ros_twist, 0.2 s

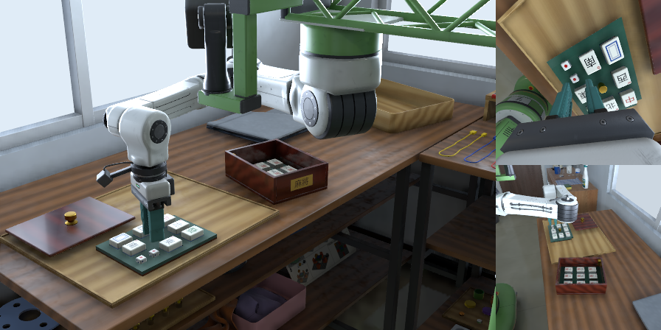R 637 191 69, 1 0 -100, 94 -34 0, 28. Base. Camera -253 926 675, 61 -70 -38, -76 -65 -1

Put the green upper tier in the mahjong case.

twist: {linear: {x: 0.044, y: -0.048, z: 0.016}, angular: {x: 0.01, y: 0.02, z: -1.64}}
gripper: {position: 0.030}
cmd_vel: {linear: {x: 0.000, y: 0.000}, angular: {z: 0.00}}
